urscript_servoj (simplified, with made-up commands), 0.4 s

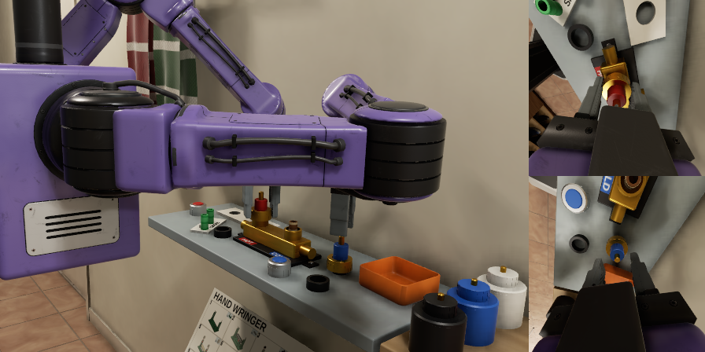R joints 90 45 94 104 -50 -116 -27, 491 -157 88, 0 0 -100, 82 58 0, 42. L joints 148 -9 27 103 3 -52 118, 456 45 67, 0 0 -100, 93 -36 0, 43. Torso joints 692. Base. Camera -95 -771 347, 55 81 -21, 83 -56 3
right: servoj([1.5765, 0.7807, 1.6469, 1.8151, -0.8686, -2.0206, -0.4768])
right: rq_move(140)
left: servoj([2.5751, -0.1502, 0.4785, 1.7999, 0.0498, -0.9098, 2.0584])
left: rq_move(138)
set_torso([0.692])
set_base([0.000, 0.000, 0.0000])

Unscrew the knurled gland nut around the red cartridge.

right: servoj([1.5753, 0.7803, 1.6468, 1.8150, -0.8703, -2.0196, -0.4770])
left: servoj([2.4870, -0.0050, 0.5853, 1.7984, -0.2099, -0.9680, 1.5563])
left: rq_move(104)
